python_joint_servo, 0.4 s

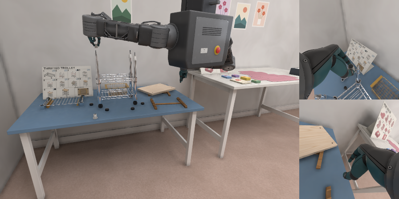R joints 15 56 -40 128 14 -102 104, 428 -319 169, 6 2 -100, 56 -83 2, 25, tips 15 19 124, 15 75 126, 6 44 74, -10 40 66. L joints 102 56 -91 89 58 -78 101, 686 366 476, 37 -24 -90, -54 -84 0, 9, tips 16 -29 125, 16 -60 126, 7 -45 63, -10 -44 55. Torso joints 286. Base. Camera -684 762 529, 78 -52 -34, -54 -84 2
right.servo_j([0.253, 0.985, -0.697, 2.227, 0.241, -1.778, 1.819])
right.gripper.move(0.025)
right.move_thumb(0.015, 0.019, 0.124)
right.move_index(0.015, 0.075, 0.126)
right.move_middle(0.006, 0.044, 0.074)
right.move_ring(-0.010, 0.040, 0.066)
left.servo_j([1.783, 0.975, -1.580, 1.557, 1.019, -1.357, 1.764])
left.gripper.move(0.009)
left.move_thumb(0.016, -0.029, 0.125)
left.move_index(0.016, -0.060, 0.126)
left.move_middle(0.007, -0.045, 0.063)
left.move_ring(-0.010, -0.044, 0.055)
torso.move(0.286)
base.move(0.000, 0.000, 0.000)

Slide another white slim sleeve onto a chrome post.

right.move_middle(0.006, 0.044, 0.073)
right.move_ring(-0.010, 0.040, 0.065)
left.servo_j([1.766, 0.920, -1.577, 1.473, 1.015, -1.331, 1.743])
left.gripper.move(0.000)
left.move_thumb(0.016, -0.042, 0.122)
left.move_index(0.018, -0.047, 0.122)
left.move_middle(0.007, -0.045, 0.062)
